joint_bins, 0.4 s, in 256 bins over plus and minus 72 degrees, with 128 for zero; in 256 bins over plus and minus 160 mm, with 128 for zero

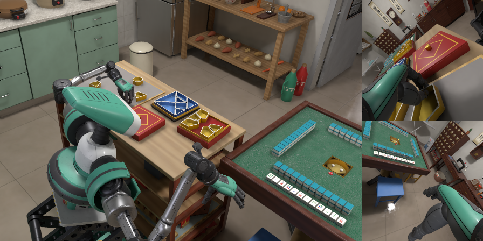R joints 128 95 -59 112 -93 108 -148, 393 -458 259, 1 1 -100, 94 -33 0, 96, tips 15 -12 123, 21 106 124, 4 106 125, -13 107 122, -28 104 102. L joints 94 104 -78 78 143 -88 -89, 389 544 36, 10 -19 -98, -44 87 -22, 0, tips 15 -39 124, 24 -52 126, 6 -54 125, -10 -40 64, -21 -39 58. Torso joints 127. Base. Camera -144 -1143 1194, 38 72 -58, 90 -43 6

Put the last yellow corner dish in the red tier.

128 128 128 128 128 128 128 255 128 128 128 128 128 128 128 128 128 128 128 128 128 128 128 130 127 135 127 126 123 135 0 129 126 128 128 129 128 128 129 128 128 128 126 128 128 127 128 128 128 128
